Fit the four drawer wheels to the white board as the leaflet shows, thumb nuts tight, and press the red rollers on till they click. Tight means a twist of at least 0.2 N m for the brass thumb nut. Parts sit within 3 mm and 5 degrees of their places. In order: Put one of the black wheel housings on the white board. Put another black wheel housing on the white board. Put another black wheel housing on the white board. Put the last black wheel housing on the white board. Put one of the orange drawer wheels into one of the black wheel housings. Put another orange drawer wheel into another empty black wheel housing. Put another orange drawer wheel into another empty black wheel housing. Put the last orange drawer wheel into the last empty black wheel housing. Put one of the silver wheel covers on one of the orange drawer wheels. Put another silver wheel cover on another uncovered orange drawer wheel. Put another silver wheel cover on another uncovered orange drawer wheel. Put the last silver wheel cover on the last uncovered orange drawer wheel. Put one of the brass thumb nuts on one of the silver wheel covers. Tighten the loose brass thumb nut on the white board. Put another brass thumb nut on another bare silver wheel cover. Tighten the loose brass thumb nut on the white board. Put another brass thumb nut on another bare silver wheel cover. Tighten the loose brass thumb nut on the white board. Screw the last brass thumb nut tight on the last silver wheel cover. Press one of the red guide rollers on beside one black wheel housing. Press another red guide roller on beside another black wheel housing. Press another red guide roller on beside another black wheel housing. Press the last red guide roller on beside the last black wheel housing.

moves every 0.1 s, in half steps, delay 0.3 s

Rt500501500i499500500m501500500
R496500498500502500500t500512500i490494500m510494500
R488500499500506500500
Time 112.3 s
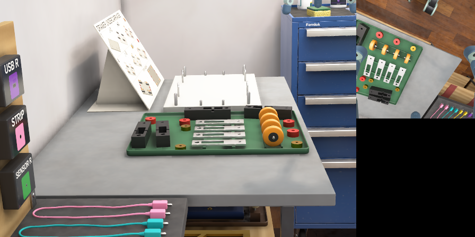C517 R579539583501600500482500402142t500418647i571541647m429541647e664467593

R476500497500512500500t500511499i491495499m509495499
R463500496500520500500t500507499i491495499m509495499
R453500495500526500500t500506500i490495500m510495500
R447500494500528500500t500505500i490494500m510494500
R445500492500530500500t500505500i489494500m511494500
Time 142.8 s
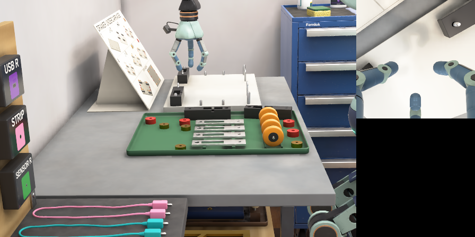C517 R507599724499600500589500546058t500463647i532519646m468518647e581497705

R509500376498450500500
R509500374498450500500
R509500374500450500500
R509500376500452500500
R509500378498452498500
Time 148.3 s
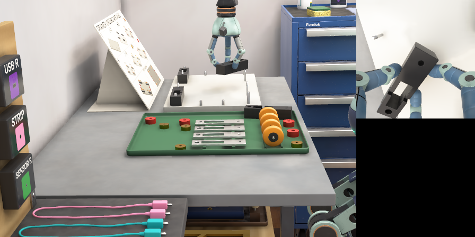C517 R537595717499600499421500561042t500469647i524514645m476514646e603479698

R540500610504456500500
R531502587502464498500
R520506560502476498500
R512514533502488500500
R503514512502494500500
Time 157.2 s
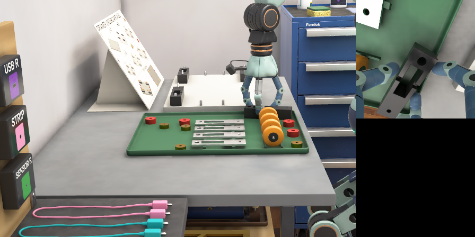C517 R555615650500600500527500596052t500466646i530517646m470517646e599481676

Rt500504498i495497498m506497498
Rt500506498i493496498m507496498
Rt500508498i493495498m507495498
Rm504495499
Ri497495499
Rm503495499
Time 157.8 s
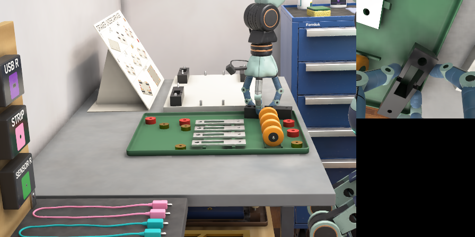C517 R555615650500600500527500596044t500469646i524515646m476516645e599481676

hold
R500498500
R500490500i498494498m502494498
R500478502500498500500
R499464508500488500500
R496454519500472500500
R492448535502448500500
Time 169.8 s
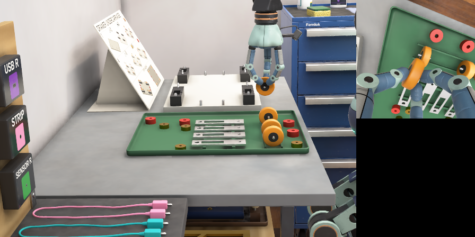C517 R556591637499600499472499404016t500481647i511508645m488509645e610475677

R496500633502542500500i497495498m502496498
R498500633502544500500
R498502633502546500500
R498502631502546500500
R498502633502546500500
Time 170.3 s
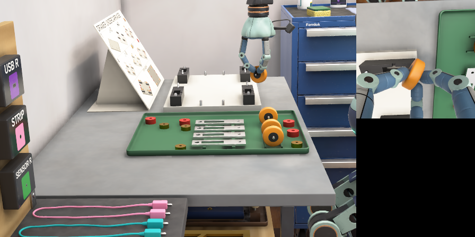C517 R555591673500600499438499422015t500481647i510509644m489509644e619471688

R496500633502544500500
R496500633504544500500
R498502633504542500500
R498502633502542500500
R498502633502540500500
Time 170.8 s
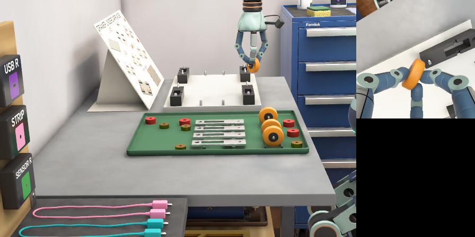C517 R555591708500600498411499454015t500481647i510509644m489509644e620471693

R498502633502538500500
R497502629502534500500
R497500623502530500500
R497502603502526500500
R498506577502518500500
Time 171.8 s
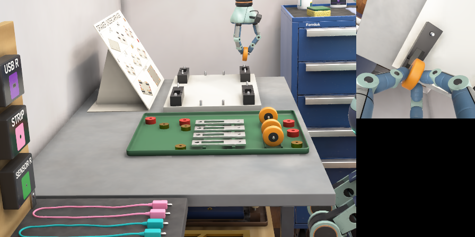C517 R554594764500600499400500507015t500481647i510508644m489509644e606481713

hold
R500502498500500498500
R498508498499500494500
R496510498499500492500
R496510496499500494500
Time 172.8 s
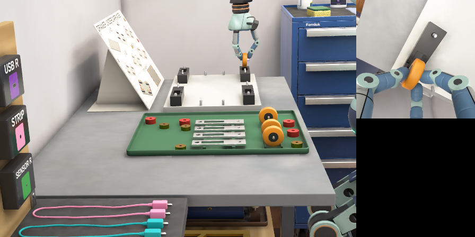C517 R554599764506600499400506508015t500481647i510509644m489509644e602484716

R502512500
R500512500
R498512500
R500512500
R500510500
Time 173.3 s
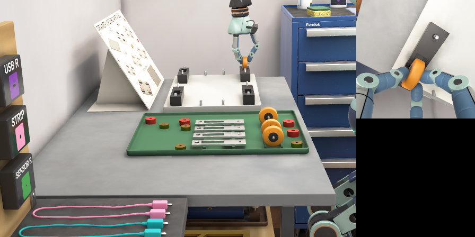C517 R554602763507600499401507508015t500481647i510509644m489509644e600486717

R500510500
R500510500
R500512500
R500512500
R500512500
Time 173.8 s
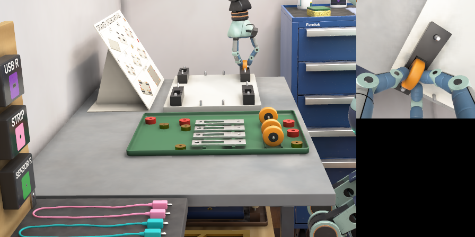C517 R554605763507600499401507508015t500481647i510509644m489509644e599487718

R500508500
hold
hold
R500500500
Ri498494498
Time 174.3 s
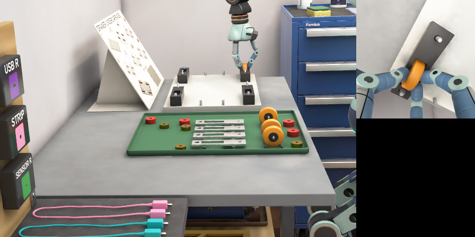C517 R554607763507600499401507508015t500481646i510509644m489509644e598488719

hold
hold
R500500500
Ri497496498
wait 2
Rt500505498i498497499m502497499
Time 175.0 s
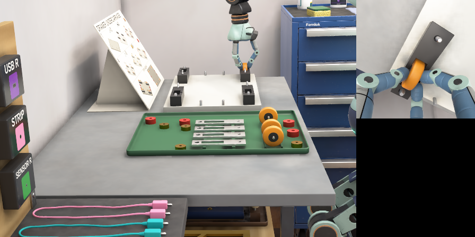C517 R554607763507600499401507508015t500481646i510508644m489509644e598488719

Rt500501500i499499500m501499500
Rt500499500i501500500m499501500
Rt500497500i503501500m497502500
Rt500495500i505502500m495502500
hold
Rt500498500i505502501m496501501
Rt500499500i505502501m496501501
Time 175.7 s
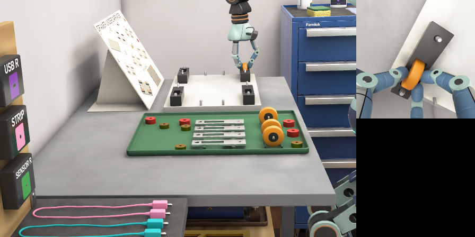C517 R554607763507600499401507508019t500479647i512510645m488510644e598488719

R500494500i505501502m495501502
R500474500i505501501
R502456496500502500500m497501501
R502460482500508500500
R502474462500516500500t500499500i502500500m498501500
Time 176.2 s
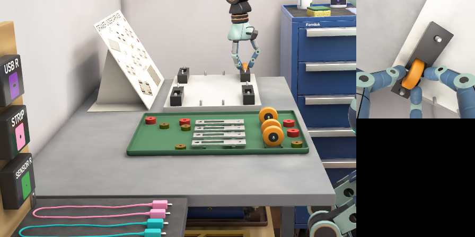C517 R554606763507600499401507508031t500475647i519512646m481512646e598488719

R501488432500528502500
R502498405500538502500
R504500387498542502500
R503500377498546502500
R503500373498546502500
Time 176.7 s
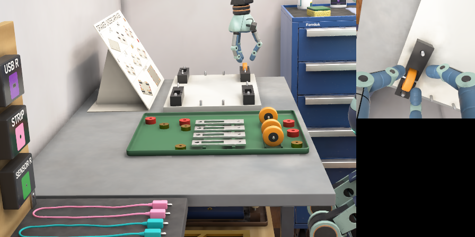C517 R554598752506600499403506524035t500474647i522513646m478513646e603482712

R503500373498544502500
R504500371498544502500
R504500369498542502500
R503500371498540500500
R503500371498540500500
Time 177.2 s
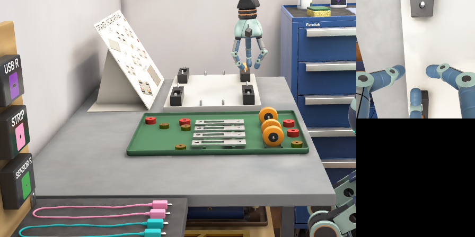C517 R555598719503600498421504561036t500474647i522513646m478513646e610475699

R503500371498538500500
R504500371498538502500
R503500371498538502500
R502500369498538500500
R503500371500538500500
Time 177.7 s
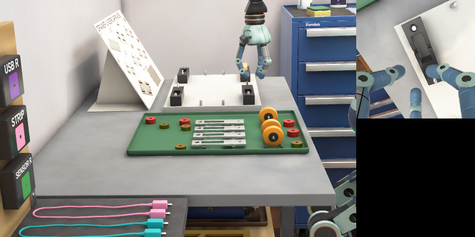C517 R556598685501600498449502586036t500474647i522513646m478513646e615473691

R503500371500540500500
R503500373498542500500
R504500381498540500500
R504500401498534500500
R502506427498524500500
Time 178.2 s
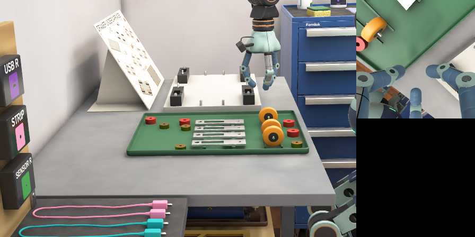C517 R557598650500600500483500599036t500474647i522513646m478513646e611474682

R500520458498514498500
R498530482498508498500
R499522494
hold
hold
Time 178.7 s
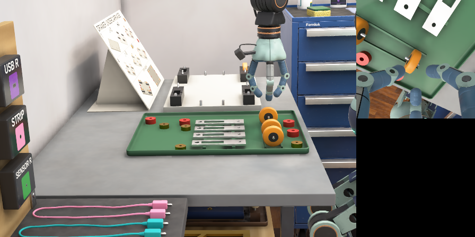C517 R557601630500600500507500600036t500474647i522513646m478513646e605478673

hold
R500506500
R500514500
R500520502
R500524502
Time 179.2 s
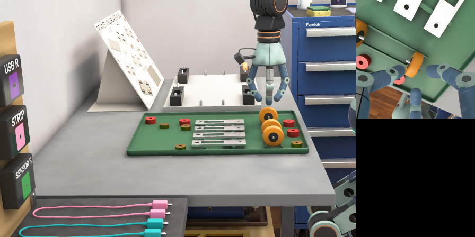C517 R557603630500600499508501600036t500474647i522513646m478513646e604479671

R500526500500500502500
R500524500
R500516500
hold
R500502500
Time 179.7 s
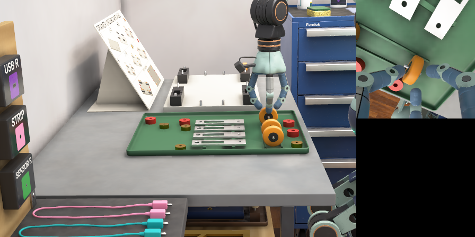C517 R557609630500600500508500600036t500474647i522513646m478513646e601481670

Rt500505500i496498500m504497500
hold
Rt500505500i496498500
Rt500505500i496498500m504498500
Rt500505500i496498500m504498500
Rt500501500i496498500m504498500
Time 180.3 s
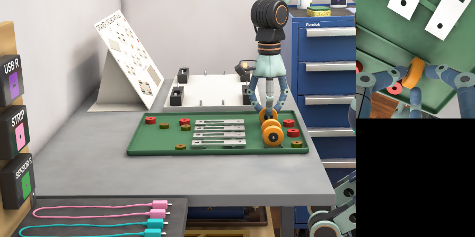C517 R557610630499600500508500600030t500478647i520511646m480511646e600482669

Rt500503498i497498498m504497498
Rt500507496i494496496m507495495
Rm506495496
Rt500508497i495495498m505495497
Ri497495498
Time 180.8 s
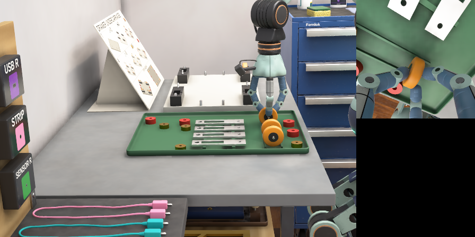C517 R557610630499600500508500600022t500480647i516510647m484510647e600482669

Rm503495498
hold
R500498502500498500500i495496498m505496498
R497490512500488500500
R495478529500474500500
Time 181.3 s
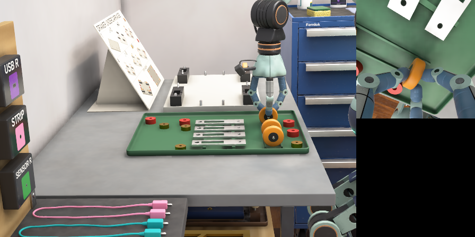C517 R557610630499600500508500600018t500481647i514509645m486509645e600482669

R490464553500454500500
R486454574502434500500
R481450588502422500500
R480450597502414500500
R481452603502410500500
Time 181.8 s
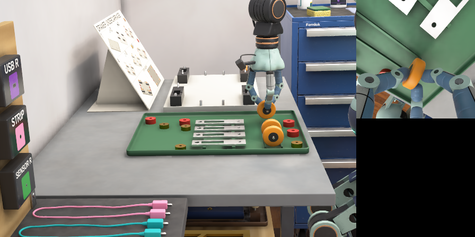C517 R556606636500600499488501599017t500482646i512510645m488510645e603479673

R482458600502412500500
R480470599504412502500
R482486592504418502500
R484496578504432500500
R488502558502448500500
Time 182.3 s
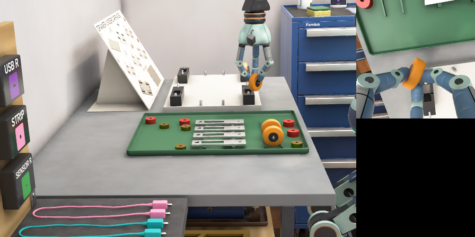C517 R552594660500600499426501568017t500482646i512510645m488510645e613473686

R494518535502468500500
R496532517502484500500
R498524504
hold
hold
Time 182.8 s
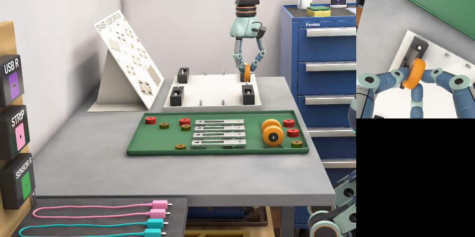C517 R548593681500600500401500510017t500482646i512510645m488510645e613473689

R500500500
R500502500
R502506500500500498500
R504508502
R504510504500498496500
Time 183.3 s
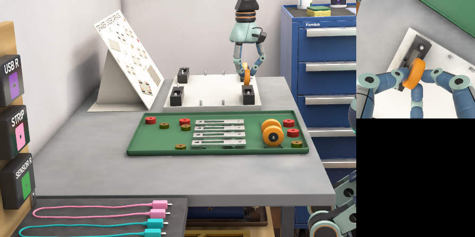C517 R547596681500600500400500508017t500482646i512510645m488510645e611474689

R504510504500498496500
R502510502
R500510500500500498500
R500510500
R500512500
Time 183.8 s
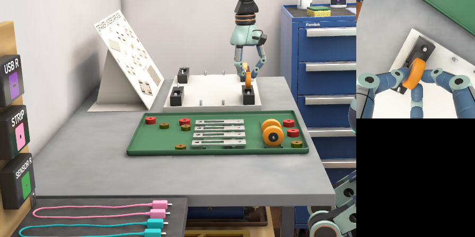C517 R548598682503600500400503507017t500482646i512510645m488510645e609475689

R500512500
R500512500
R500510500
R500510500
R500510500
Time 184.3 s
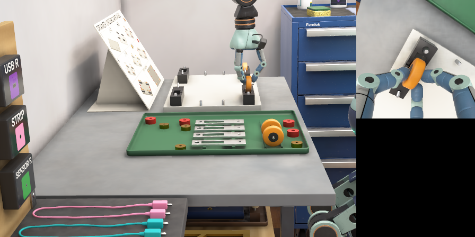C517 R549601682504600500400504507017t500482646i512510645m488510645e607476689

R500512500
R500512500
R500512500
R500510500
R500510500
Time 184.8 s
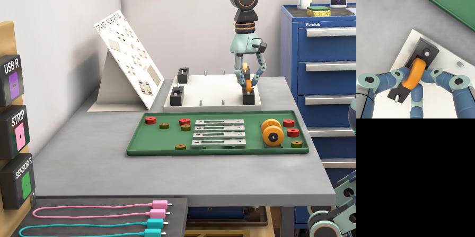C517 R549604682504600500400504507017t500482646i512510645m488510645e605477689

R500508500
hold
hold
Rt500506498i497496498m503496498
Rt500502499i499498499m501498499
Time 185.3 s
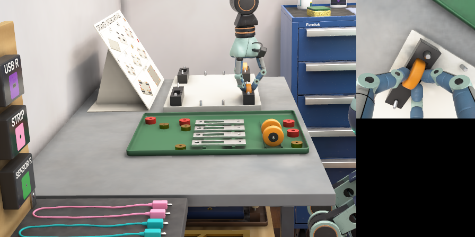C517 R549607682504600500400504507017t500482646i512510645m488510645e603478689

Rt500499500i501500500m499500500
Rt500497500i503501500m497501500
Rt500496500i504502500m496502500
Rt500495500i507503501m493503501
Ri507502501m494502501
Ri505501501m495501501
R500498500i503500501m497500501
R500480500
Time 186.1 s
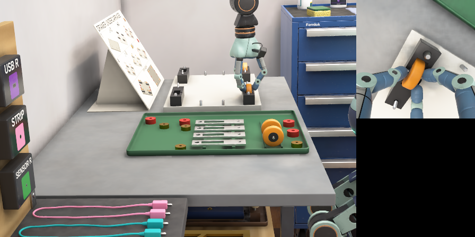C517 R549607682504600500400504507026t500477647i516512645m484512645e603478689

R500458498
R501458486500492500500
R503470468500480500500t500499500i501500500m498501500
R503486437500464500500
R508496407500446500500
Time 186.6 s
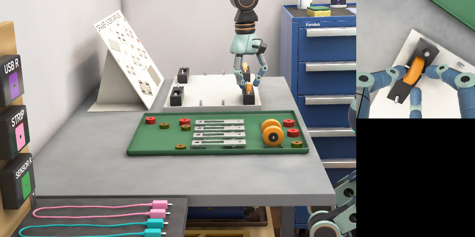C517 R549602682503600500400503507033t500475647i521513647m479512646e606477689

R510500384500434502500
R511500372498426502500
R512500366498424502500
R512500364498424500500
R512500364498426500500
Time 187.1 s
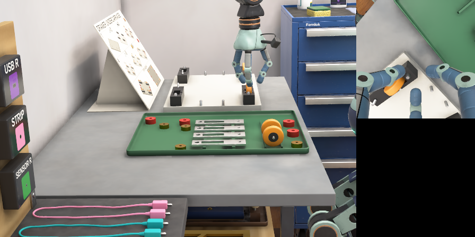C517 R550598662502600502406503467036t500474647i522513647m477513646e608476684

R512500364498428500500
R512500368496432500500
R511502372496436500500
R509500392496446500500
R507502415498458500500
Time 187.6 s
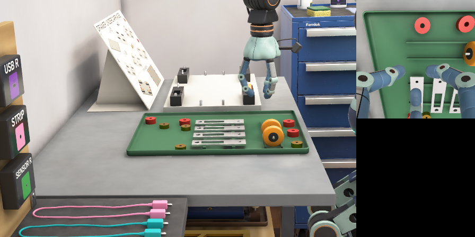C517 R553598626501600502449502414036t500474647i522513647m477513646e603480669

R505514449498476500500
R501528476498488500500
R499524492
hold
hold
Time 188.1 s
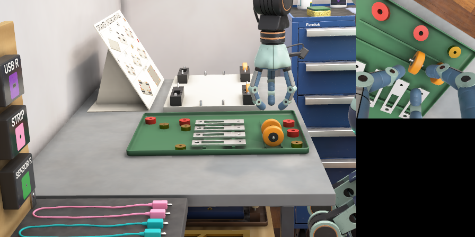C517 R555600600500600501491501400036t500474647i522513647m477513646e599487655

hold
R498506500
R498512500
R498520500
R498524502
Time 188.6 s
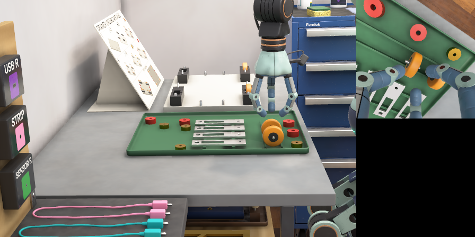C517 R555603599500600500493500400036t500474647i522513647m477513646e598488654

R498526502
R498524500
R500516500
R500508500
hold
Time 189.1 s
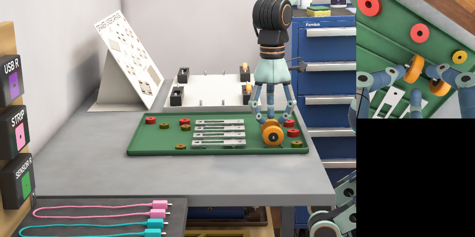C517 R555608599500600500493500400036t500474647i522513647m477513646e596490652

hold
Rt500505500i496498500m505497500
Rm509495500
Rt500505500i496498500m504497500
Rt500505500i495497500m504497500
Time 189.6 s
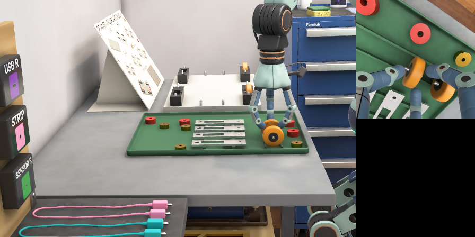C517 R555610599500600500493500400036t500474647i522513647m477513646e595491652

Rt500501500i499499500m501499500
Rt500504498i495497498m505497498
Rt500507497i492495496m509495496
Rm508495496
Rt500507497m506495497
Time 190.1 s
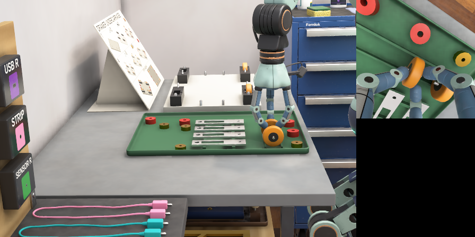C517 R555610599500600500493500400024t500480647i517510647m483510647e595491652

Rm505495497
hold
hold
R496488517500504500500
R488476537500510500500
R479464565500518500500
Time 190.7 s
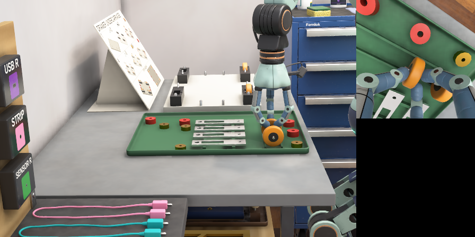C517 R555610599500600500493500400017t500481646i513509645m488509645e595491652

R469454590500526500500
R465450608500530500500
R462450621500534500500
R459452625500536500500
R459456623502538498500
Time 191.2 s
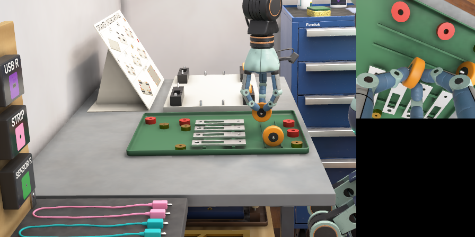C517 R549602615500600500477500403017t500481646i513509645m489509645e598486661

R459470623502538498500
R461486623502538500500
R461496623502538500500
R459500623502540500500
R459500623502538500500
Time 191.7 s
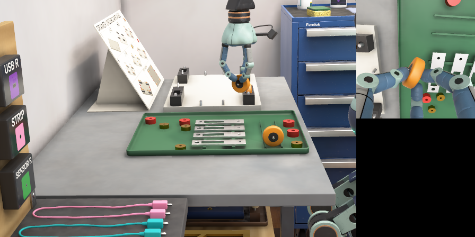C517 R539591648500600499446499416017t500481646i513509645m489509645e603479678

R459500623502538502500
R460502621502536502500
R461502623502536500500
R461502623502534500500
R459500625502534500500
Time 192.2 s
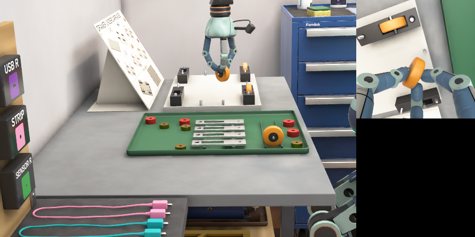C517 R528591682500600499419500441017t500481646i512509645m489509645e601479688

R459500625502532500500
R460502621502530500500
R460502621502530502500
R460500621502528502500
R461500623500528500500
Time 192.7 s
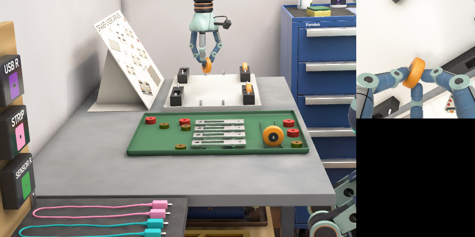C517 R517591715501600499405500469017t500481646i512509645m489509645e592486698

R460500621500526500500
R460502621502524502500
R462502615502522502500
R470500594502518502500
R477502569502514502500
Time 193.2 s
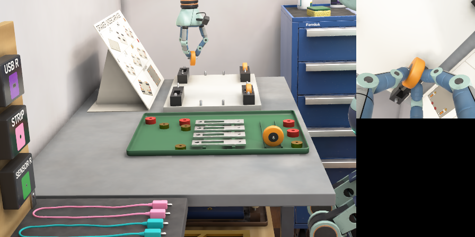C517 R507591748501600499400501494017t500481646i512509645m489509645e582499713

R486518542
R494532519500502500500
R497524506
R498508500
hold
